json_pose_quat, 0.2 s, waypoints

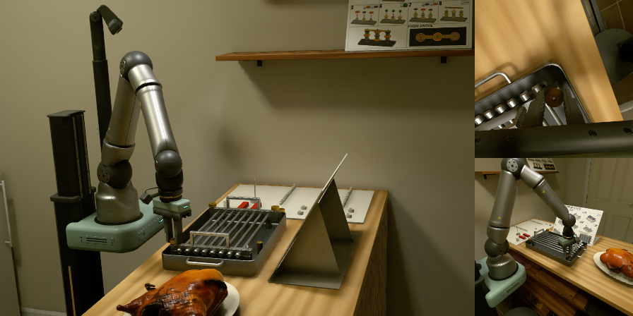R 353 -236 82, 0 0 -100, -93 37 0, 25. Base. Camera 1052 -1711 690, -31 92 -23, 95 31 -4
{"arm": {"position": [0.353, -0.236, 0.082], "rotation": [0.001, -0.559, 0.829, -0.001], "gripper": 0.025}, "base": [0.000, 0.000, 0.000]}

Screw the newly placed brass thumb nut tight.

{"arm": {"position": [0.352, -0.237, 0.082], "rotation": [0.002, -0.288, 0.957, 0.002], "gripper": 0.000}}
